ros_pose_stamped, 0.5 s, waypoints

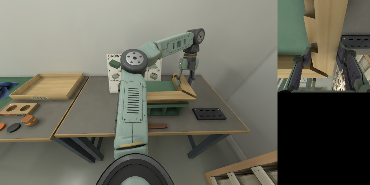R 672 -319 989, -30 1 -95, -6 -100 1, 57. Base. Camera 238 -7 1352, 72 -6 -69, -8 -100 0
pose: {position: {x: 0.6722, y: -0.3187, z: 0.9893}, orientation: {x: -0.988, y: 0.030, z: 0.150, w: 0.002}}
gripper: {position: 0.0572}
base: {forward: 0.0000, left: 0.0000, turn_left: 0.000}

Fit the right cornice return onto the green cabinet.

pose: {position: {x: 0.6652, y: -0.3108, z: 0.9893}, orientation: {x: -0.988, y: 0.030, z: 0.150, w: 0.002}}
gripper: {position: 0.0477}
base: {forward: 0.0001, left: 0.0000, turn_left: 0.000}
